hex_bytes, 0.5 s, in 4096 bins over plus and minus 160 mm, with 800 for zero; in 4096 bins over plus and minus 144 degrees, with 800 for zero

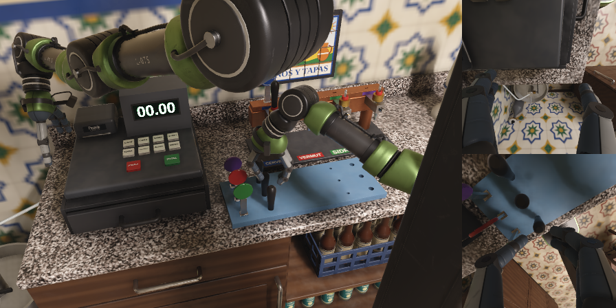R 80 642 749, 5 100 -2, 97 -5 -22, 35, tips 0 -27 146, 12 25 147, -12 26 147. L -478 537 785, 0 100 0, 9 0 -100, 126, tips 0 75 145, 12 -74 147, -12 -74 147. Base. Camera 1687, -2 60 80, 100 4 0

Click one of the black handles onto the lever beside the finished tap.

80A7FC952800800800B89800800800800800800800800800800800800800800800000800800800800800800800800800800800800
